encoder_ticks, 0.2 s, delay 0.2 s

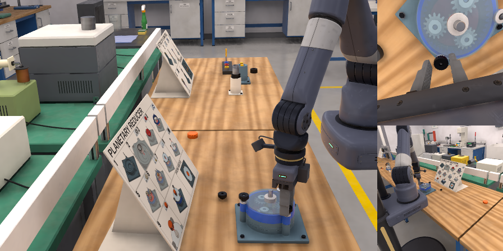R joints -49 50 95 0 35 73, 339 326 88, 0 0 -100, -40 -92 0, 34. Torso joints 595. Base. Camera 526 1256 655, 4 -93 -36, -100 -3 -3
1486,2621,3128,2049,2443,2878,34,595,0,0,2048

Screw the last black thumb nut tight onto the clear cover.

1492,2578,3134,2057,2479,2849,42,595,0,0,2048
